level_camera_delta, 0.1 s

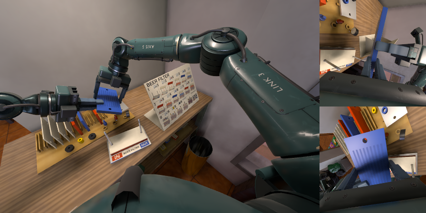R -220 279 365, -46 86 -22, 79 51 35, 88. L -233 268 310, 65 49 58, 46 -86 21, 11. Base. Camera 504, 0 67 74, 100 0 0

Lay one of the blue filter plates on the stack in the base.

R500500500500500500493 L501500500500500500495
